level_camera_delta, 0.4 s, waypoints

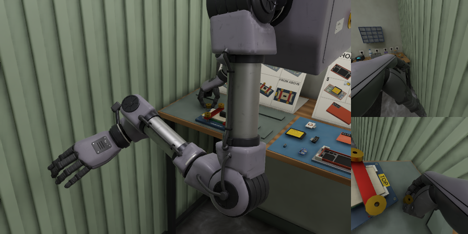R 146 753 1542, -1 100 0, -99 0 14, 20, tips 15 30 123, 22 65 125, 5 64 125, -11 40 63, -27 38 57. L -267 567 810, -58 78 22, 63 26 73, 96, tips 15 12 123, 26 -105 124, 5 -106 125, -16 -106 122, -40 -102 103. Base. Camera 1630, 0 47 88, 100 1 0

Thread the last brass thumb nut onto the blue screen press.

R500492501500500500485t501509498i500494498m500496499r500501496l500500497 L500500500 B500500500
